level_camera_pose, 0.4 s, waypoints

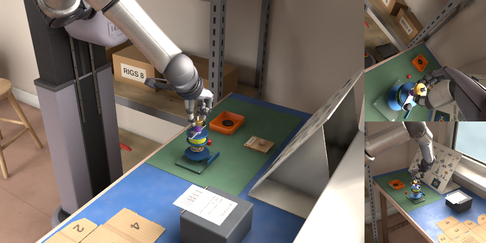R 32 521 893, 1 100 -1, 57 0 82, 23, tips 13 21 104, 20 57 105, 5 56 105, -8 35 48. Base. Camera 652, -1 51 86, 100 1 0
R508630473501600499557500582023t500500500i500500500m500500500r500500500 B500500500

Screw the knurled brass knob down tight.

R508630473500600500599500490008t502515496i499494499m500493497r499501499
